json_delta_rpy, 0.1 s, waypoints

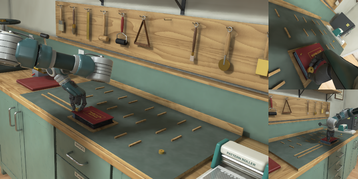R 436 -244 72, 0 -2 -100, 2 -100 2, 16, tips 16 28 125, 24 59 126, 6 59 125, -10 42 58, -21 41 52. Base. Camera -762 -842 612, 92 24 -31, 28 -96 6

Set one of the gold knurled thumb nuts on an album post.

{"arm": {"position": {"x": -1.3, "y": -0.1, "z": 0.5}, "rotation": {"roll": 0.1, "pitch": 0.0, "yaw": 9.1}, "grip": 0.24, "thumb": {"thumb_x": 0.0, "thumb_y": -3.8, "thumb_z": 0.0}, "index": {"index_x": 0.1, "index_y": 5.5, "index_z": 0.1}, "middle": {"middle_x": 0.0, "middle_y": 5.3, "middle_z": 0.4}, "ring": {"ring_x": -0.1, "ring_y": 0.1, "ring_z": 0.6}, "little": {"little_x": -0.2, "little_y": 1.0, "little_z": -0.9}}}
